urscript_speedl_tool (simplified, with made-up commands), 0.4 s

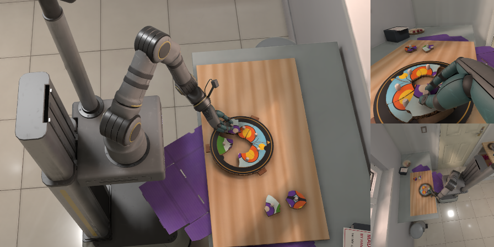R 108 1666 815, 76 65 1, 2 0 -100, 3, tips 13 28 105, 13 49 106, 5 37 59. Base. Camera 2503, -3 90 44, 100 3 0

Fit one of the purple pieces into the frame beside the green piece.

speedl(in_tool([-0.030, 0.005, 0.018, -0.09, 0.01, 0.08]), a=5)
rq_move(255)
set_thumb([0.000, 0.000, 0.000])
set_index([0.000, 0.000, 0.000])
set_middle([0.000, 0.000, 0.000])
set_base([0.000, 0.000, 0.000])
